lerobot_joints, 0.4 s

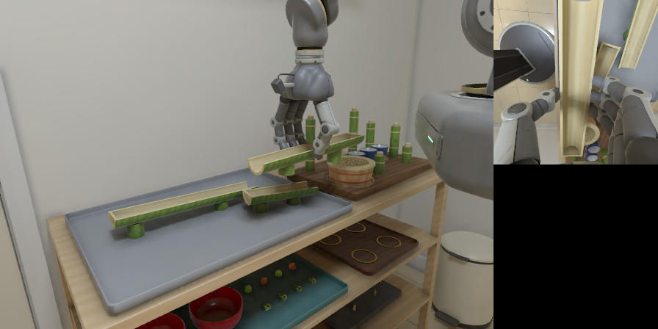R joints 38 14 3 137 -9 31 -8, 364 -212 178, 4 -2 -100, 83 -55 4, 49, tips 0 -38 176, 30 35 178, 0 35 178, -30 34 178. Torso joints 845. Base. Camera 240 514 355, 33 -90 -29, -94 -33 -4
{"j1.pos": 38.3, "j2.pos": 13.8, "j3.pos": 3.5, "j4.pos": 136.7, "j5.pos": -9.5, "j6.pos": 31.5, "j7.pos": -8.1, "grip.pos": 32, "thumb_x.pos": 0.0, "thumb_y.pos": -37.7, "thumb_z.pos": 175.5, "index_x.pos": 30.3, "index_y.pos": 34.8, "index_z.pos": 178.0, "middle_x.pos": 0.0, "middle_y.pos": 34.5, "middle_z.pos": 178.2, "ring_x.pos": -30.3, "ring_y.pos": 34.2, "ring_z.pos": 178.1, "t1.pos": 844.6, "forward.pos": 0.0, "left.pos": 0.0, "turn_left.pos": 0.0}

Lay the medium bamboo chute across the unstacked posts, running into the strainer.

{"j1.pos": 50.6, "j2.pos": 16.1, "j3.pos": 0.6, "j4.pos": 132.9, "j5.pos": -8.0, "j6.pos": 33.3, "j7.pos": -25.3, "grip.pos": 22, "thumb_x.pos": 0.0, "thumb_y.pos": -24.1, "thumb_z.pos": 172.7, "index_x.pos": 30.3, "index_y.pos": 26.5, "index_z.pos": 176.3, "middle_x.pos": 0.0, "middle_y.pos": 27.3, "middle_z.pos": 177.0, "ring_x.pos": -30.3, "ring_y.pos": 26.9, "ring_z.pos": 176.7, "t1.pos": 844.7, "forward.pos": 0.0, "left.pos": -0.1, "turn_left.pos": 0.0}
